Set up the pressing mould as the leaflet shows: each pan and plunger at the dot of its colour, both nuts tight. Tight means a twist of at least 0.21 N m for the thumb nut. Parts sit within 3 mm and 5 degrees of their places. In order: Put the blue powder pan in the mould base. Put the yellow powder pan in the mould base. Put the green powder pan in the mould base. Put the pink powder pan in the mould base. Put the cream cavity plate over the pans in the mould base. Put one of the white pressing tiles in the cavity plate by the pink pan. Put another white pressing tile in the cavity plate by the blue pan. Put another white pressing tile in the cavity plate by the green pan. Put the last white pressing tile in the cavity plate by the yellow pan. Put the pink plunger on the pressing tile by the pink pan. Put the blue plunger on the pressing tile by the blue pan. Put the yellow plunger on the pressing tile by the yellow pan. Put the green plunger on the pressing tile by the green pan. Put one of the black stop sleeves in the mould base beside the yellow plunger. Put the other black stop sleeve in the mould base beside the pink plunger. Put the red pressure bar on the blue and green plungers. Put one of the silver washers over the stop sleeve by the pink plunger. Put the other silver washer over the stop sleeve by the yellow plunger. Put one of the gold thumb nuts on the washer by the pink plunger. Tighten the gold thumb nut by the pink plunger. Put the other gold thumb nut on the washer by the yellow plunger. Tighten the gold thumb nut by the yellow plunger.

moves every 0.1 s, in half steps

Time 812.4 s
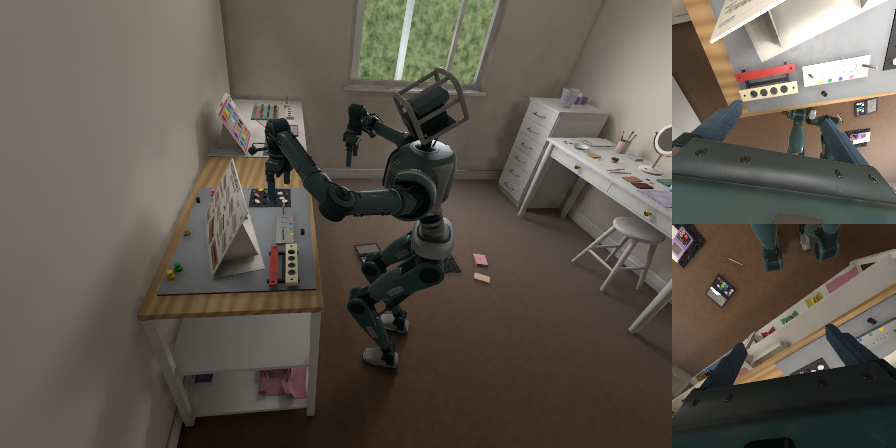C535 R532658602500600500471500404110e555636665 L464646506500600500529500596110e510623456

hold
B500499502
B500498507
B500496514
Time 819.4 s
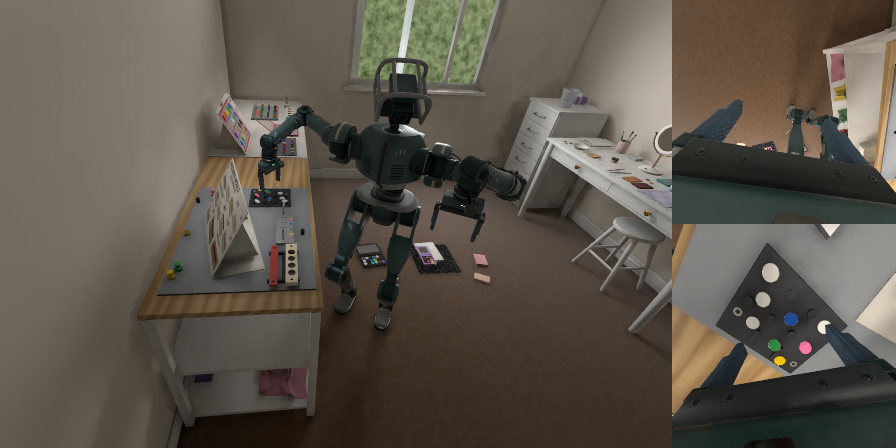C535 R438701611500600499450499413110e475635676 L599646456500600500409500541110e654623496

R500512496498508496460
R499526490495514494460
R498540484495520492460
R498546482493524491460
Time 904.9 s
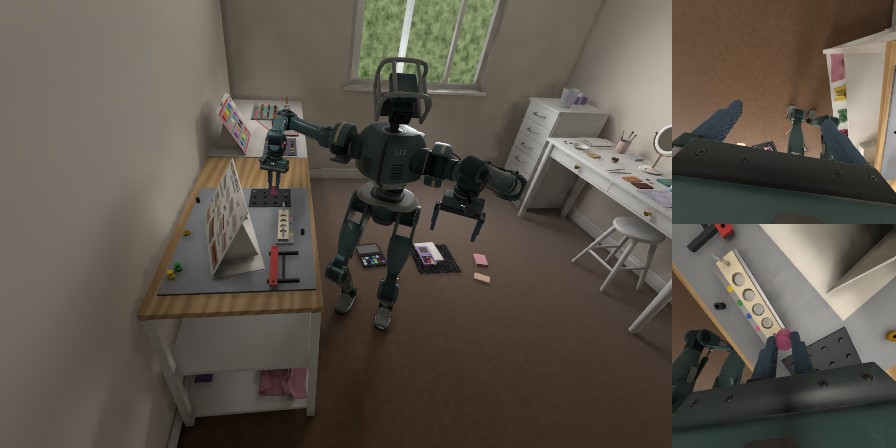C535 R450683568496598482402500521020e452635654 L599646456500600500409500541110e654623496

R561572468500490498500
R540586478500492498500
R523588490
R510570495
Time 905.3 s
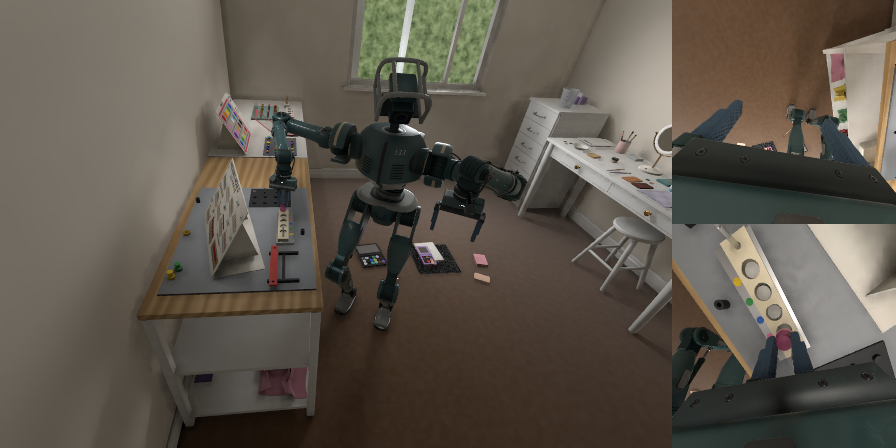C535 R459701564498598483401501516020e449636648 L599646456500600500409500541110e654623496

R502546498
R500522500
hold
hold
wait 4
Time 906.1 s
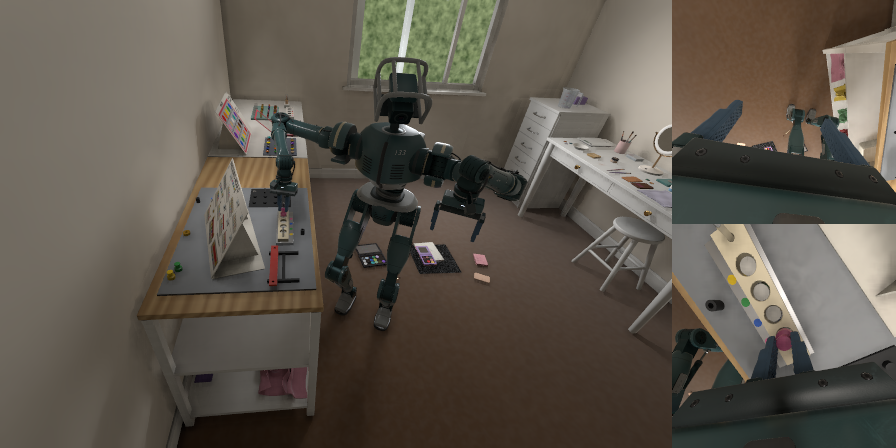C535 R459705564498598482401501516020e448637647 L599646456500600500409500541110e654623496

R500504500
R500510502498498500500
R500512502
R500510500
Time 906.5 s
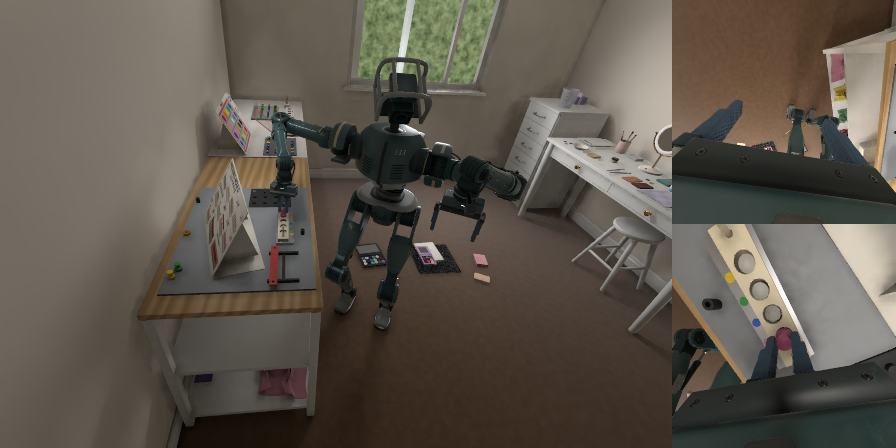C535 R459707564498598482401501515020e448636647 L599646456500600500409500541110e654623496

R500508498
R500508500
hold
hold
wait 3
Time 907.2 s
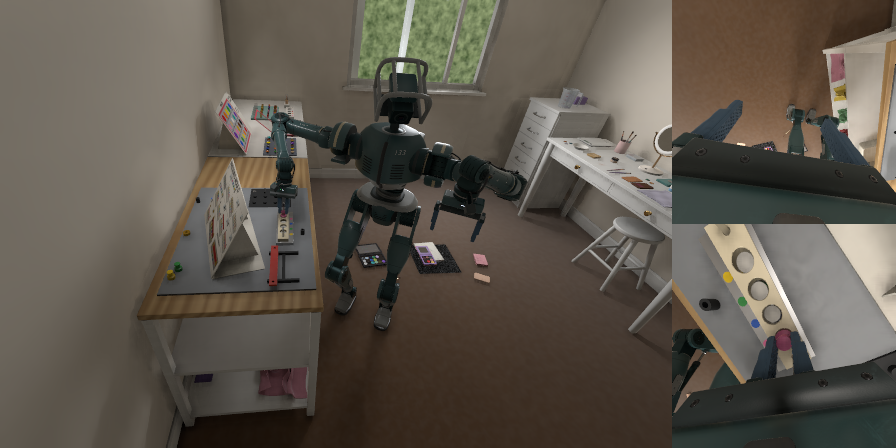C535 R459709564498598482401501515020e448637647 L599646456500600500409500541110e654623496

R500500500500500502514
R500500500500500502508
hold
hold
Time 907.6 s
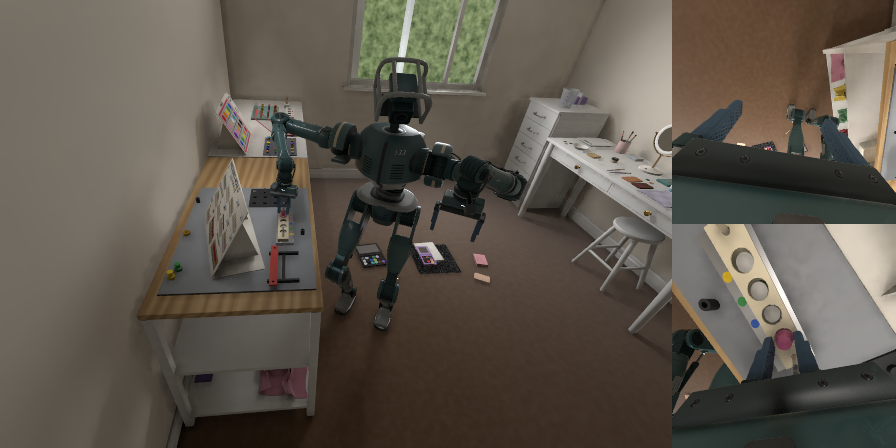C535 R459709564497598482401500515028e448637647 L599646456500600500409500541110e654623496

R500490500
R500474500
R496450502e507500513
R491424509e512502525
